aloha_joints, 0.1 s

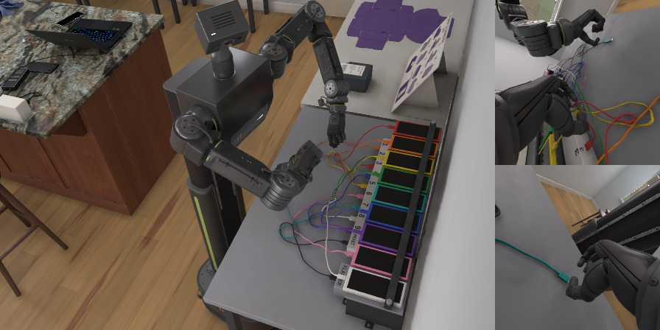R joints 65 -6 -115 93 101 -78 -118, 187 71 38, -8 11 -99, -83 -56 1, 12, tips 14 22 91, 14 57 92, 5 37 62, -8 34 56, -18 33 50. L joints 75 103 -120 134 93 -19 -75, 289 290 121, 34 3 -94, -18 98 -4, 13, tips 14 -22 90, 14 -58 92, 6 -37 63, -9 -34 56, -18 -33 50. Torso joints 860. Base. Camera 918 -864 1370, -49 51 -71, 79 60 -11
[1.315, 1.790, -2.089, 2.347, 1.620, -0.332, -1.302, 0.16, 0.014, -0.022, 0.090, 0.014, -0.058, 0.092, 0.006, -0.037, 0.063, -0.009, -0.034, 0.056, -0.018, -0.033, 0.050, 1.128, -0.106, -2.005, 1.615, 1.768, -1.366, -2.064, 0.15, 0.014, 0.022, 0.091, 0.014, 0.057, 0.092, 0.005, 0.037, 0.062, -0.008, 0.034, 0.056, -0.018, 0.033, 0.050, 0.860, 0.000, 0.000, 0.000]

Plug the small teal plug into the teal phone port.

[1.392, 1.945, -2.170, 2.270, 1.984, -0.419, -1.787, 0.16, 0.014, -0.022, 0.090, 0.015, -0.058, 0.091, 0.006, -0.037, 0.062, -0.009, -0.033, 0.056, -0.017, -0.033, 0.050, 1.129, -0.106, -2.000, 1.619, 1.765, -1.370, -2.060, 0.15, 0.014, 0.022, 0.091, 0.014, 0.056, 0.092, 0.005, 0.037, 0.062, -0.008, 0.034, 0.056, -0.018, 0.033, 0.049, 0.858, 0.000, 0.000, 0.000]
